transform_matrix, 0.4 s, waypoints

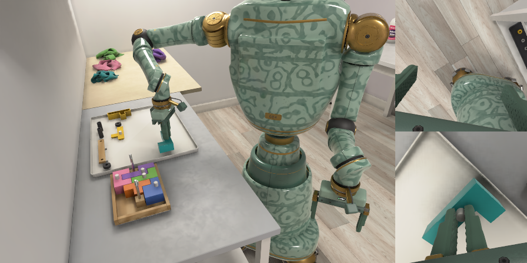R 337 -352 836, 0 0 -100, 98 19 0, 11. L 402 254 709, 0 0 -100, 0 -100 0, 110. Base. Camera 1073 196 1373, -75 -42 -51, -45 89 -7
right matrix: -0.195 0.981 0.000 0.337 0.981 0.195 -0.001 -0.352 -0.001 0.000 -1.000 0.836; gripper: 0.011
left matrix: 1.000 0.000 -0.001 0.402 0.000 -1.000 0.000 0.254 -0.001 0.000 -1.000 0.709; gripper: 0.110
base: 0.000 0.000 0.000

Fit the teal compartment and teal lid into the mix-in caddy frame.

right matrix: 0.047 0.999 -0.001 0.384 0.999 -0.047 -0.005 -0.339 -0.005 -0.001 -1.000 0.905; gripper: 0.000
left matrix: 1.000 0.000 0.000 0.401 0.000 -1.000 0.000 0.254 0.000 0.000 -1.000 0.710
